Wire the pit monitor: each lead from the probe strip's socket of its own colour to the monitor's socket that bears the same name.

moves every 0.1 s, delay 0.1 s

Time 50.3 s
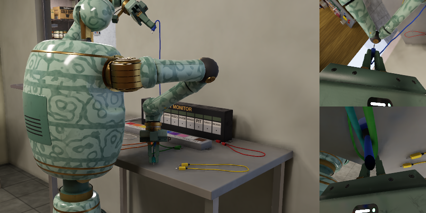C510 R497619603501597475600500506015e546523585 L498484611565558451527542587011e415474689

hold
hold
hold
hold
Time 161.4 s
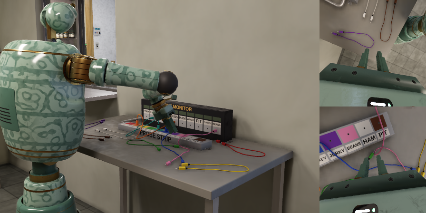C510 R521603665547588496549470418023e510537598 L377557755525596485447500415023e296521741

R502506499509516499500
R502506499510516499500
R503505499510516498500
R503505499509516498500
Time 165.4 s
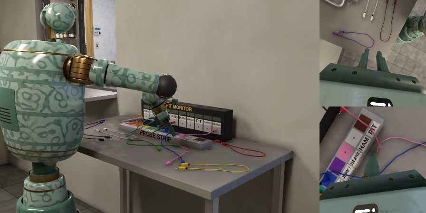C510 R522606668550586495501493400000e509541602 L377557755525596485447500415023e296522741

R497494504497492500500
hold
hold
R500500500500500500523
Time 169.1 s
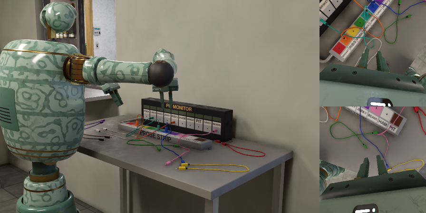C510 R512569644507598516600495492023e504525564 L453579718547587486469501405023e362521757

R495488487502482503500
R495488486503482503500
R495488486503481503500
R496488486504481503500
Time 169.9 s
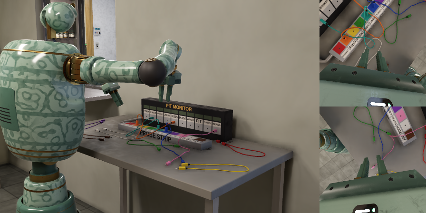C510 R509559633488596524590500544023e497523551 L453579718547587486469501405023e362521757

R498495494502492501500
R499497497
hold
R499499500500500500500
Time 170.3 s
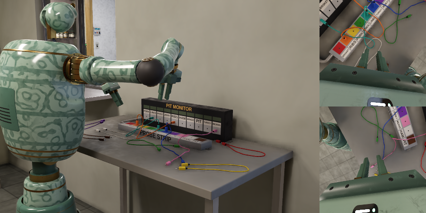C510 R508557630484595525584500554023e496522549 L453579718547587486469501405023e362521757

hold
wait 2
B500498500
B501493500
B502485500
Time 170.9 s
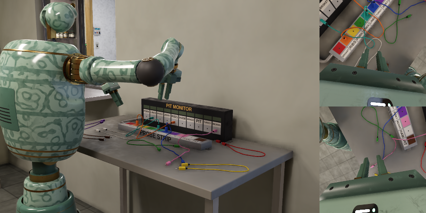C510 R508557630484596525584500554023e496522549 L453579718547587486469501405023e362521756

B503476501
R502501498 L502500499500500500500 B504468501
B505462501
B506456501
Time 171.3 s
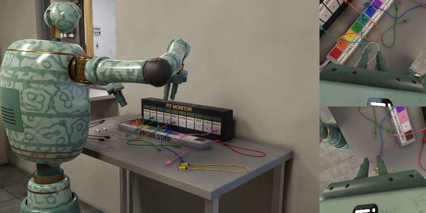C510 R517557623484596525584500554023e507522541 L462579711548587486469501405023e372521748

B506451501
B507446501
B507443501
B507441501
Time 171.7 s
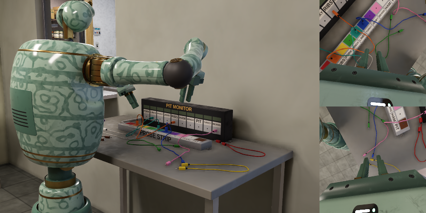C510 R535557611484596525584500555023e526522528 L479579698548587486470501405023e390521734

B507440501
B508441501
L500499499 B508443501
B507445501
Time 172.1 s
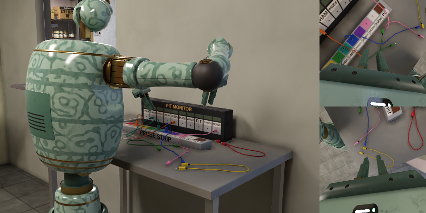C510 R555557596484595525584500555023e546522513 L500579683548587486470501405023e410521719

B506449501
B506454501
B505459501
B504466501
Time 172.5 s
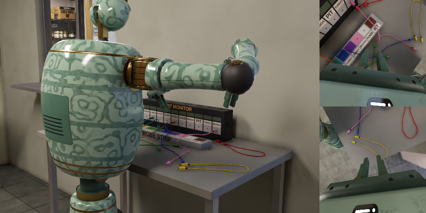C510 R571557584484595525583500555023e559522504 L515579672548587486470501405023e423521710

B503474501
B503482500
B502490500
hold
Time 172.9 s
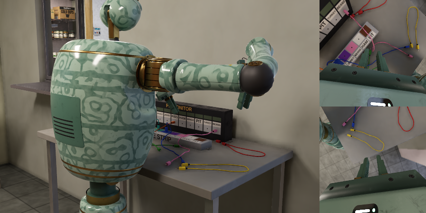C510 R581557578483595525583500555023e569522497 L524579665548587486471501404023e433521702

hold
hold
hold
hold
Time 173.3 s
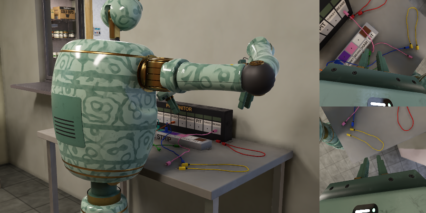C510 R581557578484596525583500555023e570522496 L525579665548587486471501404023e433521702

L500505500
L499512500
L499521499
L499529499
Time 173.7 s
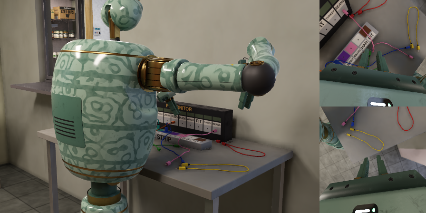C510 R581557577484595525583500555023e570522496 L525581665548587486471501404023e433523702

L499537499
L499542499
L499540500
L498534500
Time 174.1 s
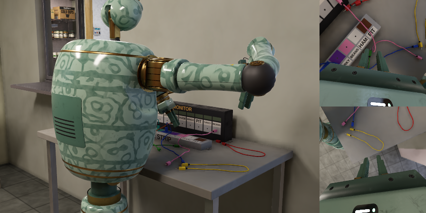C510 R581557577484596525583500555023e570522496 L525597664548587486471501404023e434532701

L499524499
L499515499
L499507500
hold
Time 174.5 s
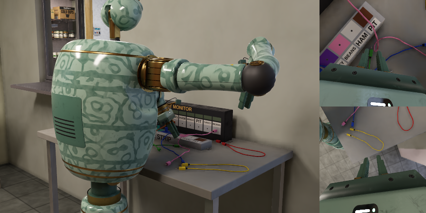C510 R581557577484595525583500555023e570522496 L525608664548587486470501404023e435539700

hold
hold
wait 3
L500506500500498500500
L499514501500496499500
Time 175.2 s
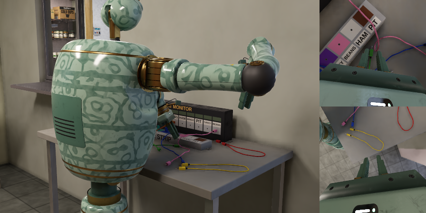C510 R581557577484595525583500555023e570522496 L525609664548587487472501404023e435540700

L499518500500496499500
L499518501500496500500
L500516500
L499513500
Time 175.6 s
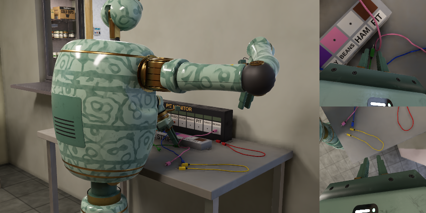C510 R581557577484596525583500555023e570522496 L524616665549586489477501403023e435544699

L499509500
L500505500
hold
L500503499500500500477
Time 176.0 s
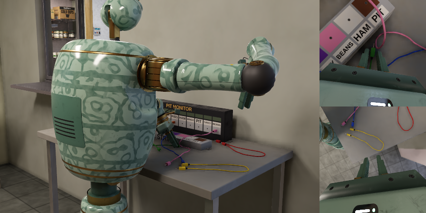C510 R581557577484595525583500555023e570522496 L524619665549586489477501403023e435547698

hold
hold
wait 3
L500496501
L500487502501501500500
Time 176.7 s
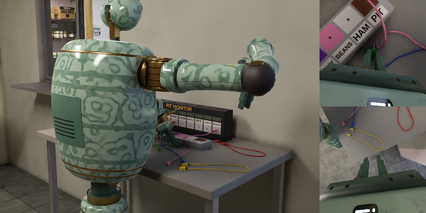C510 R581557577484595525583500555023e570522496 L524619664549586489477501403011e435547698

L498474505504503500500e499479506
L493466509508505501500
L489468514513507501500
L488474516515509502500
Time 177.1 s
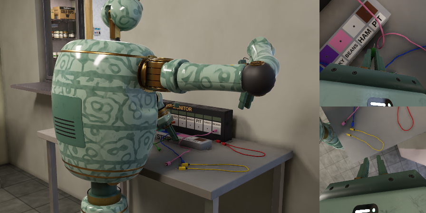C510 R581557577484595525583500555023e570522496 L522608667549587494472509405011e433537701

L488478518516510502500
L487480518516511503500
L487481518516510503500
L487481518516510504500
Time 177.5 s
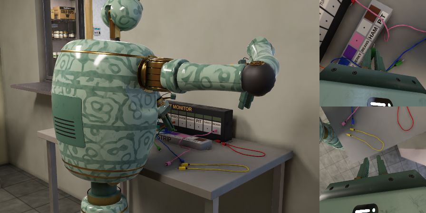C510 R581557577484595525583500555023e570522496 L518600674546588506459527413011e430531702

L487482518516510504500
L486484519516510505500
L485486520516510505500
L484488521515510505500
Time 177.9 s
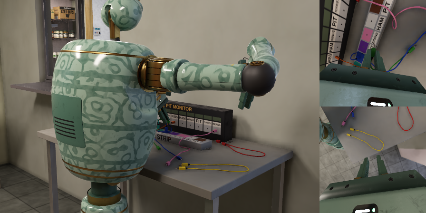C510 R581557577484595525583500555023e570522496 L512592682543588520445544429011e426524703

L483491522515510506500
L483492523515509506500
L483493523515509507500
L483493523515509507500
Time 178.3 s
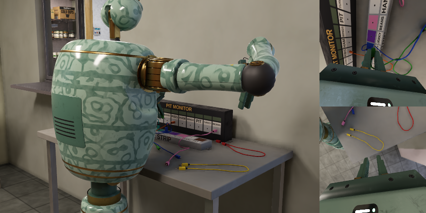C510 R581557577484595525583500555023e570522496 L504588693540585535430553452011e419519703

L482493523515509507500e487492499
L482493523515509508500
L482493523515509509500
L483493523515509509500
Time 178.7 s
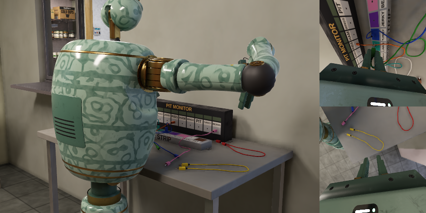C510 R581557577484595525583500555023e570522496 L498585702537580546421553471011e414517703

L483493523515508509500
L483493523515508509500
L486496522514508510500
L490501520514508511500
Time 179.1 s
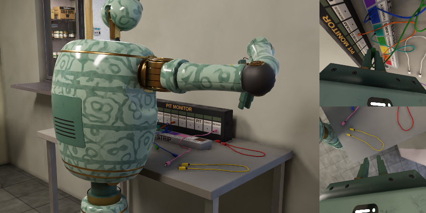C510 R581557577484595525583500555023e570522496 L491582712534573559412546493011e408516702

L495506518514507511500
L499511515514507511500
L503515514514507511500e516515502
L507519512514507511500e520520502
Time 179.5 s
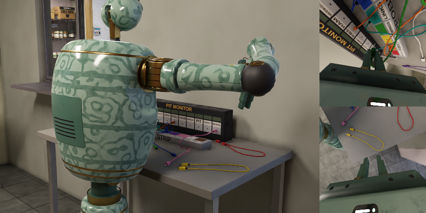C510 R581557577484596525583500555023e570522496 L488584720530565570405530512011e410518703

L508521511513506511500e520520502
L508522510512506511500e521523500
L507522509511504510500
L505521507508503508500
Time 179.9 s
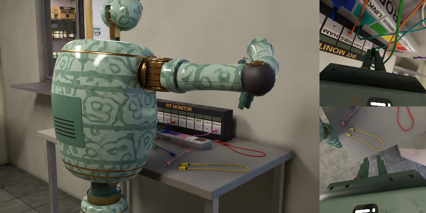C510 R581557578484596525583500555023e570522496 L492593725526555579404511525011e418527703

L503519503505502505500
L501516501
L500509500501501500500
hold
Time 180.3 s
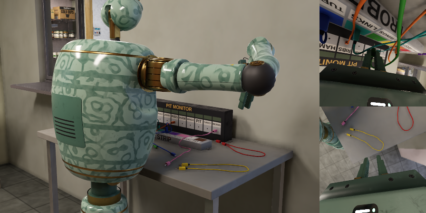C510 R581557577484596525583500555023e570522496 L493602727524550583404500528011e425533703

hold
hold
hold
hold
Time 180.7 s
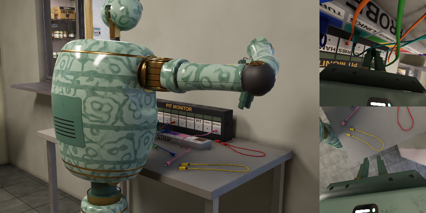C510 R581557577484595525583500555023e570522496 L493602727525550583404501529011e425533703

hold
hold
L499503500500500501500
L498505500e498507499
L498506500e496510499
